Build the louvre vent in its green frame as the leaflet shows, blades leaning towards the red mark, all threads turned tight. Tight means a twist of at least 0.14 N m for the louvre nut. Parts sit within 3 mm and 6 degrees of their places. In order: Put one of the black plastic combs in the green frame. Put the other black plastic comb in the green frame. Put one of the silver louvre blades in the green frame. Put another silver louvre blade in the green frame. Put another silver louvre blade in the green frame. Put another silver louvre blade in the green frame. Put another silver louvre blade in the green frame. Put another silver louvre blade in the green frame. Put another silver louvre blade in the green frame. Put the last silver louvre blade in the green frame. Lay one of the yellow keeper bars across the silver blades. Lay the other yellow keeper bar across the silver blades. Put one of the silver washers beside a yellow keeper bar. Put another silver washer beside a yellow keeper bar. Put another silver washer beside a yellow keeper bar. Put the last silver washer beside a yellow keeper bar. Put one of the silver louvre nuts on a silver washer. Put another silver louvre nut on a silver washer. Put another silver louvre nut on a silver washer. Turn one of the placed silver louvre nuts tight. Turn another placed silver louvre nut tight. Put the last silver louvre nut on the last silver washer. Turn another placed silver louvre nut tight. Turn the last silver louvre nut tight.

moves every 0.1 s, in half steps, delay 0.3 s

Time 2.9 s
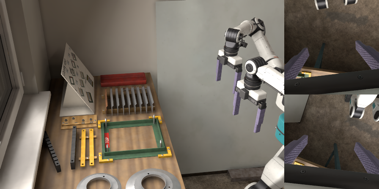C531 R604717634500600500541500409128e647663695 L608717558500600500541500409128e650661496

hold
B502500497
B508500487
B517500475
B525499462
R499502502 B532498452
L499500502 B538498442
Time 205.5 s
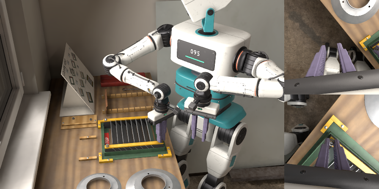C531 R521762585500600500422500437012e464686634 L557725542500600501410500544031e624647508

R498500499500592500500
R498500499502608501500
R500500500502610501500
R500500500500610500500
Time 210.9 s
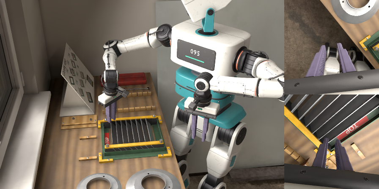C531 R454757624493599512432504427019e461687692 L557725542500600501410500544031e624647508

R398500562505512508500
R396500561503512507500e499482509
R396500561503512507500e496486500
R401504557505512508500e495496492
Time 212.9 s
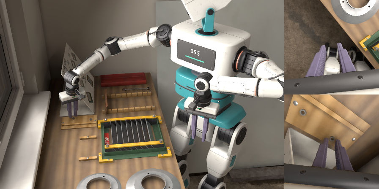C531 R405773652489598518414500448019e462687693 L557725542500600501410500544031e624646508

hold
R500500500500500500481
hold
hold
hold
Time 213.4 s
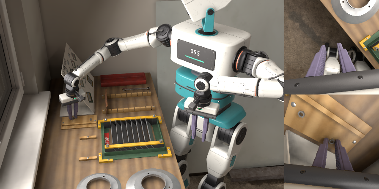C531 R405775652489598518415500448019e462688692 L557725542500600501410500544031e624646508

R500498500
R500484500
R500466500
R500446500
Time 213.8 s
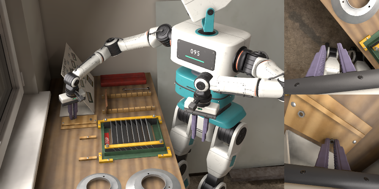C531 R405775652489598518415500448012e462688692 L557725542500600501410500544031e624646508

R503430499501494498500
R512432496504470493500
R524448492506444487500
R534470488509418482500
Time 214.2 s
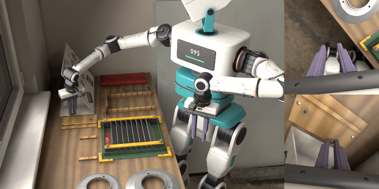C531 R405766652489598517415500447012e462685694 L557725542500600501410500544031e624646508

R540490486511400476500e500486507
R543500485511392476500e498488503
R543500485509392475500
R546500484509392475500
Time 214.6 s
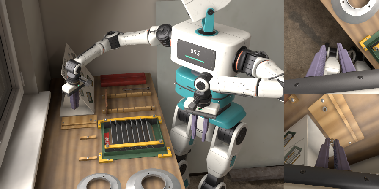C531 R411756650490598518451511414012e462681698 L557725542500600501410500544031e624646508

R545498486508392477500
R545500486506390476500
R544500483505390474500
R544500483505392474500
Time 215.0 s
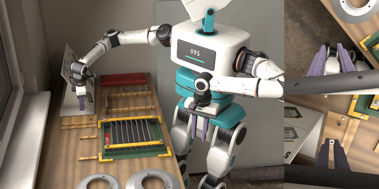C531 R422756646493598518542519411012e462678699 L557725542500600501410500544031e624647508

R543498485506392476500
R544498483504390476500
R544500483502390475500
R545500486502392475500e496492495
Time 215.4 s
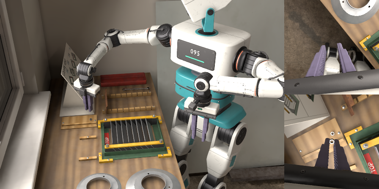C531 R431756643497598519596508473012e462678699 L557725542500600501410500544031e624647508

R543500485500392474500
R543498485499392476500
R544498483499392476500
R544498483497390475500
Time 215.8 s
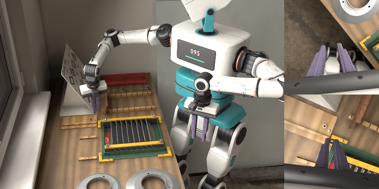C531 R440755640499598519589492544012e461678699 L557725542500600501410500544031e624646508

R542500487497390475500
R531504489496392473500
R519506493495392475500
R507508497495392475500
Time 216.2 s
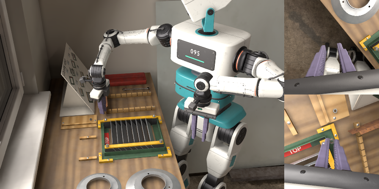C531 R451755636503598519515481597012e461678697 L557725542500600501410500544031e624646508

R503510499494392477500
R500508500492404478500
R502508501493420481500
R501506503497444486500
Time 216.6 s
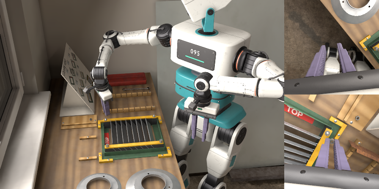C531 R453757635506598519436489576012e460679696 L557725542500600501410500544031e624646508

R500504500498466492500
R498500499498482496500
R500500500
hold
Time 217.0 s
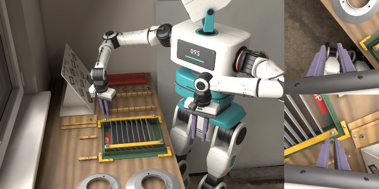C531 R454758636508598519410499543012e460679696 L557725542500600501410500544031e624646508

R500500500
R498500499
R495502492502500501500e494498487
R492506483
R494510484
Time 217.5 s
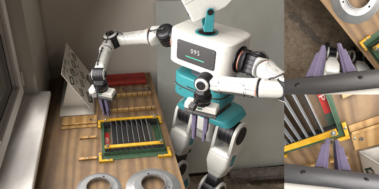C531 R454758636508598519408500538012e461679696 L557725542500600501410500544031e624646508

R497514493
R498514499
R498510499
R500506500
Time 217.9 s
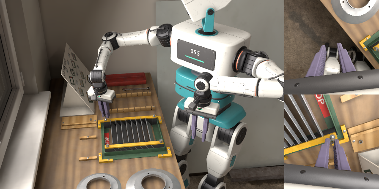C531 R452759633508598520408499538012e459680693 L557725542500600501410500544031e624646508

R500502500
hold
hold
R501500498500546500500 L492504509500496500489
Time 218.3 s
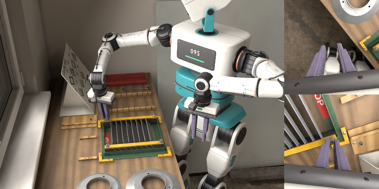C531 R452762633508598520408500538012e459681692 L557725542500600501410500544031e624646508

R504500498500592500500 L480508523500492500500
R504500498500608500500 L466516542500486500500
R503500495499608502500 L453522558500482500500
R502500494501608503500 L447526568500480500500
R502500494502608501500 L442526572499476502500
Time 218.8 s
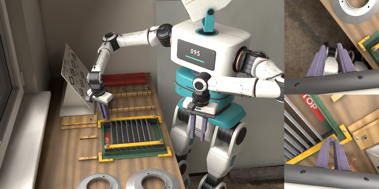C531 R453762633514598516426500567012e460681694 L555726544500600501409500541031e620646508

R500500493500610500500 L441528573499476502500e395504530
R499500494500610500500 L441528573502476501500e400506537
R497500493500608500500 L442528572502476501500
R497500493500608500500 L442528572502476501500
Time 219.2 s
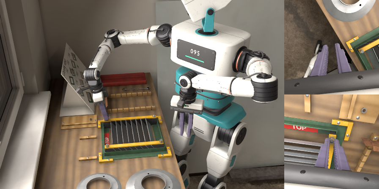C531 R453762632520598501499500600012e462679701 L544732558501600500404501526020e599647510

R496500495500610500500 L442528572501476503500
R495500497500610500500 L447532568499478502500
R495500497500606500500 L461538553500486500500
R494500498500604500500 L474544536502492501500
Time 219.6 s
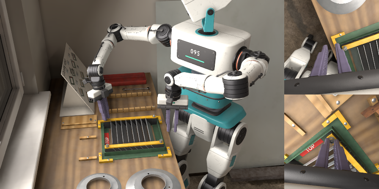C531 R452762631512598484580500560012e467672710 L529739576501600500400501506020e573651522

R496500500500604500500 L488548523501496503500
R494500501498606499500 L495550516501498503500
R494500501498606499500 L499544509
R496500502500608500500e488514482 L500536507
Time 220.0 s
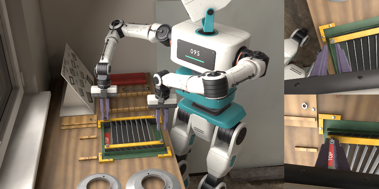C531 R451762630496598481599501484012e468670713 L521748586501600500400501496020e563657530

R496500502500610500500 L500522504
R498500503497610501500
R498500503497610501500
R500500504497610501500
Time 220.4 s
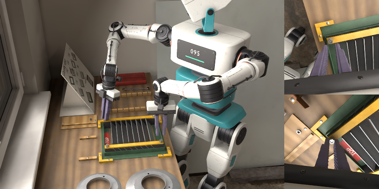C531 R451762631482598490556501417012e466674708 L521757589500600500400500495020e561662531

R500500504499610502500
R502500504499610502500
R502500504497610501500
R503500502497610501500
